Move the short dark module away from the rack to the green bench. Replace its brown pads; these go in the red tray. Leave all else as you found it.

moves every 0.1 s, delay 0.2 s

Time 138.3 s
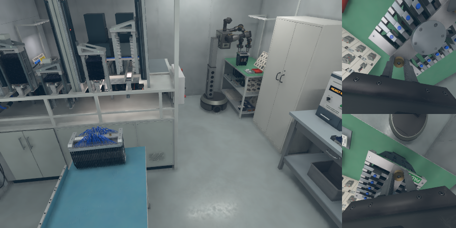C531 R826752999500600500419500559027e834660999 L866752999500600500431500573026e827649999

R501499499500441500500e496485503 L499500500500441500500
R501499499500442500500 L499500500500441500500
R501499499500440500500 L499500500500440500500
R501499499500440500500e494485504 L499500500500441500500
R502499499500441500500 L499500500500441500500
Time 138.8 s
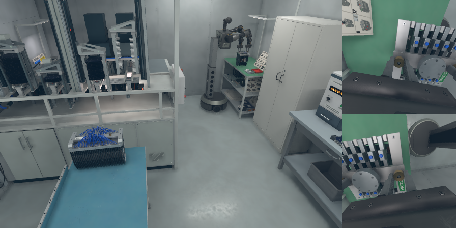C531 R825752999499600500409499460027e832653999 L866752999500600500403500477025e828656999

R502499499500441499500e492483506 L499500500500441500500
R502499499500441499500e496491503 L499500500500441500500e500505503
R502499499500441499500 L499500500500441500500e500500500
R502499500501440499500e500500499 L499500500500440500500e500499501
R502499500501441500500 L499500500500441500500e500501501
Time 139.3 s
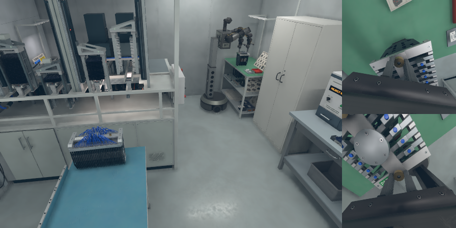C531 R825752999499600500489500401027e829647999 L866752999500600500471500404025e828661999

R502499500501440500500e502501498 L499500500500441500500e499501501
R502499500501441499500e501500499 L498499499500442500500e499499501
R502499501501440499500e501501498 L499499499500440500500e500500500
R502499501501441499500e502502498 L499499499500441500500e499499501
R502499501501441500500 L499499499500441500500e500499499
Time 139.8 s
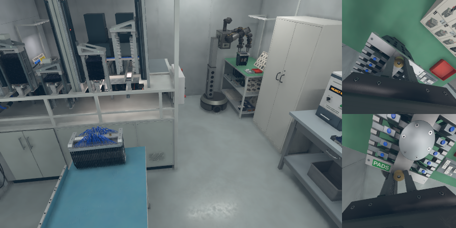C531 R825752999499600499581500441027e829647999 L866752999500600500568500427025e828661999

R502499501501441500500e501500499 L499499499500441500500e500500500
R501499501501440500500e501500498 L499499499500441500500e500498500
R501499501501440500500e502503497 L499499499500441500500e500499500
R501499501501441500500 L499499499500441500500e500499499
R501499501501441500500e501501499 L499499499500441500500e500499500
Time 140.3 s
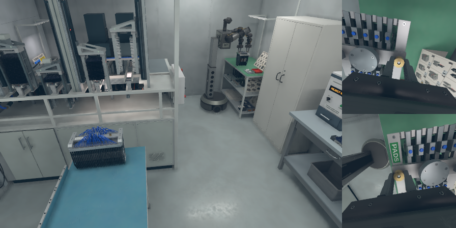C531 R826752999500600499591500540027e829647999 L866751999500600500597500522025e828661999

R501499501500440500500 L499499499500441500500e500500500
R500499501500440500500 L499499499500441500500e500500500
R500499501500445500513 L499499499500445500515e500501500
R500499500500465500500 L499499499500465500500
R500499500500486500500 L499499499500486500500
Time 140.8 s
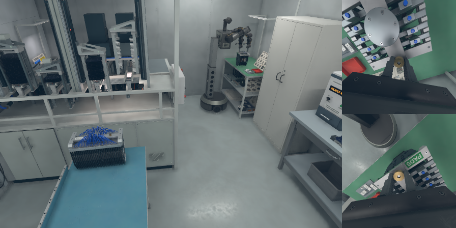C531 R826752999500600500513500599028e827644999 L866751999500600500531500595025e828661999

L500500500
R500500499500504500500 L500500500500504500500
R500500500500523500500 L500500500500523500500
R500500500500544500500 L500500500500545500500e499488495
R500500500500556500500 L500500500500557500500
